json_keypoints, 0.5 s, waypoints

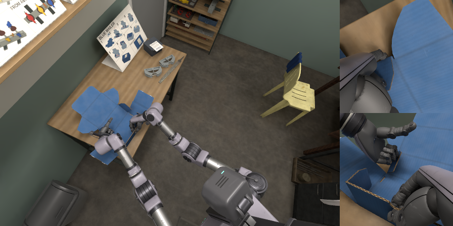R 689 16 883, -31 45 -84, 87 49 -6, 0, tips 15 40 124, 21 53 125, 5 52 124, -11 50 121, -28 47 108. L 831 115 909, 62 -75 -24, -22 -45 86, 96, tips 15 38 107, 29 -132 104, 5 -40 64, -11 -37 59, -27 -36 55. Base. Camera 349 163 1940, 25 -35 -90, -66 -74 10
{"right": {"points": [726.3, -37.7, 983.0, 680.1, 11.5, 883.3, 697.5, 21.3, 882.1], "thumb": [15.4, 40.1, 123.6], "index": [20.9, 52.6, 125.0], "middle": [5.0, 51.6, 123.8], "ring": [-11.0, 50.1, 121.3], "little": [-28.1, 47.4, 108.5]}, "left": {"points": [756.2, 205.1, 938.1, 818.1, 89.1, 959.6, 843.1, 141.8, 859.3], "thumb": [15.1, 37.6, 107.0], "index": [29.1, -132.4, 104.3], "middle": [5.0, -40.2, 63.8], "ring": [-11.2, -37.2, 59.0], "little": [-26.9, -36.4, 54.8]}, "base": [0.0, 0.0, 0.000]}

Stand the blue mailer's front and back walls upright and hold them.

{"right": {"points": [726.1, -38.4, 978.9, 679.2, 10.3, 879.3, 696.6, 20.1, 877.9], "thumb": [22.7, 77.2, 101.6], "index": [19.9, 35.1, 117.2], "middle": [5.0, 40.3, 117.6], "ring": [-11.1, 46.4, 119.8], "little": [-28.7, 47.0, 108.4]}, "left": {"points": [752.0, 208.8, 952.4, 796.5, 84.1, 968.1, 829.8, 137.8, 870.8], "thumb": [15.2, 37.8, 106.8], "index": [29.3, -131.8, 104.5], "ring": [-10.8, -37.4, 59.0], "little": [-27.2, -36.4, 54.8]}, "base": [0.1, 0.1, 0.000]}
